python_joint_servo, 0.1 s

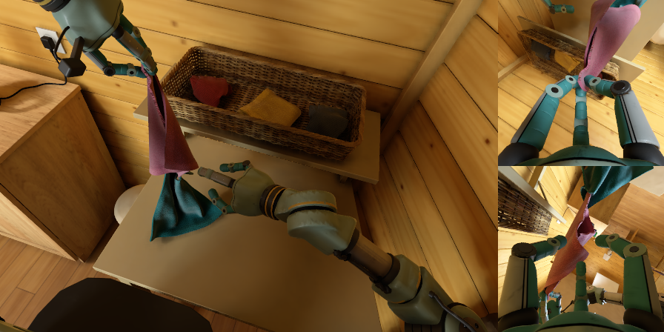R joints 73 51 -61 131 93 -51 -65, 453 -34 364, 34 85 -41, -93 36 -3, 50, tips 0 -33 146, 29 16 147, -28 16 147. L joints 132 36 -88 92 146 -98 45, 498 102 573, 40 -39 -83, -55 62 -56, 0, tips 0 13 146, 6 -1 149, -3 -2 148. Torso joints 347. Base. Camera 118 -174 874, 60 13 -79, 29 -95 7
right.servo_j([1.279, 0.891, -1.067, 2.290, 1.620, -0.893, -1.136])
right.gripper.move(0.050)
right.move_thumb(0.000, -0.033, 0.146)
right.move_index(0.029, 0.016, 0.147)
right.move_middle(-0.028, 0.016, 0.147)
left.servo_j([2.307, 0.630, -1.535, 1.606, 2.547, -1.711, 0.787])
left.gripper.move(0.000)
left.move_thumb(0.000, 0.013, 0.146)
left.move_index(0.006, -0.001, 0.149)
left.move_middle(-0.003, -0.002, 0.148)
torso.move(0.347)
base.move(0.000, 0.000, 0.000)

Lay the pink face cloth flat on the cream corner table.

right.move_middle(-0.029, 0.017, 0.147)
left.gripper.move(0.056)
left.move_thumb(0.000, -0.020, 0.122)
left.move_index(-0.038, 0.022, 0.099)
left.move_middle(0.038, 0.022, 0.099)
